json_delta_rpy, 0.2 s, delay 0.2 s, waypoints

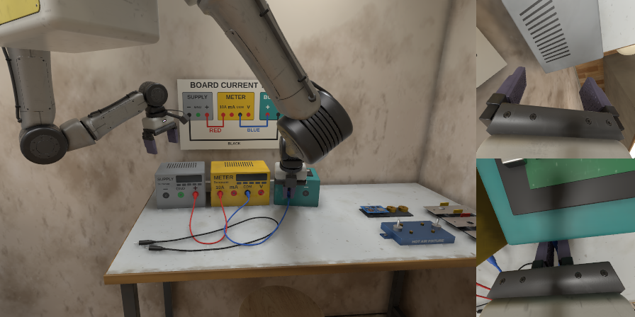R 530 -205 61, 28 16 -95, 49 -87 0, 11. L 350 186 203, 18 4 -98, -98 -10 -18, 94. Base. Camera -263 -552 402, 79 55 -26, 57 -82 0

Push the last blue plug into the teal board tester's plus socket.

{"right": {"position": {"x": 0.0, "y": 0.0, "z": -0.1}, "rotation": {"roll": 0.3, "pitch": -0.7, "yaw": 0.0}, "grip": 0.21}, "left": {"position": {"x": 1.3, "y": 0.4, "z": 0.4}, "rotation": {"roll": 0.1, "pitch": -0.6, "yaw": 0.6}}, "base": {"forward": -0.1, "left": 0.0, "turn_left": -0.1}}
